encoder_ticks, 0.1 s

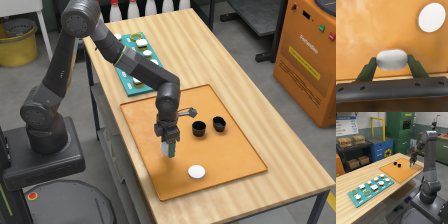R joints 28 34 89 0 56 -27, 451 -277 888, 0 0 -100, -1 -100 0, 66. Torso joints 388. Base. Camera 68 -1273 2015, 27 69 -67, 94 -35 1
2361,2436,3064,2048,2688,1744,66,388,0,0,2048

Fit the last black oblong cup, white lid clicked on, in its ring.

2320,2444,2994,2049,2753,1784,56,388,0,0,2048
